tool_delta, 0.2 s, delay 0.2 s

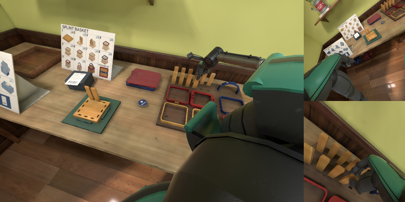R 306 461 640, 1 100 0, 27 0 96, 3, tips 15 37 124, 23 55 125, 6 55 125, -10 41 63, -21 39 56. L -561 79 -156, -1 100 -1, -9 -1 -100, 96, tips 15 12 123, 21 -106 124, 4 -106 125, -13 -107 122, -28 -104 102. Base. Head -44 45. Camera 566, 3 73 68, 100 -4 0

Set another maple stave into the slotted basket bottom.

R507476448500500500497t502515495i499491497m500493496r500500496l500500497 L500500500 B500500500
